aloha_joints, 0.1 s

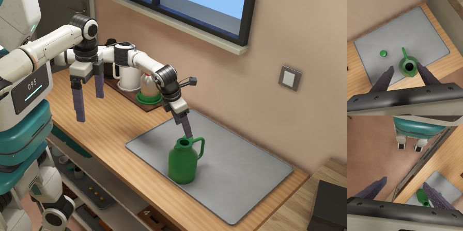R joints 136 17 -99 89 -46 96 -109, 371 -34 434, 0 0 -100, 0 100 0, 128. L joints 88 23 -78 70 -115 99 82, 627 203 237, 25 22 -94, 64 -77 -1, 80. Torso joints 388. Base. Camera 837 -930 1107, -18 80 -58, 97 25 5
[1.542, 0.405, -1.356, 1.217, -2.007, 1.726, 1.436, 0.63, 2.375, 0.288, -1.729, 1.559, -0.806, 1.672, -1.894, 1.00, 0.388, 0.000, 0.000, 0.000]

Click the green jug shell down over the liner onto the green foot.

[1.533, 0.349, -1.365, 1.150, -2.025, 1.704, 1.463, 0.63, 2.375, 0.288, -1.729, 1.558, -0.806, 1.672, -1.894, 1.00, 0.388, 0.000, 0.000, 0.000]
